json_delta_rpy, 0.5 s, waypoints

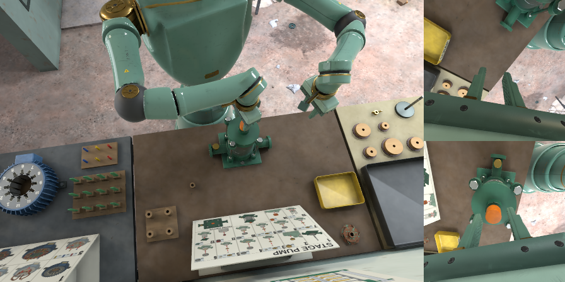R 412 -3 278, 1 0 -100, -100 -8 -1, 44. L 470 212 286, 0 1 -100, -100 -8 0, 30. Base. Camera 727 -230 1078, -34 13 -93, 40 92 -2

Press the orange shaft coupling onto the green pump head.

{"right": {"position": {"x": -36.3, "y": -133.5, "z": 10.2}, "rotation": {"roll": -0.1, "pitch": 0.2, "yaw": 0.0}}, "left": {"position": {"x": 0.0, "y": -0.7, "z": 0.1}}, "base": {"forward": -0.1, "left": 0.1, "turn_left": 0.0}}
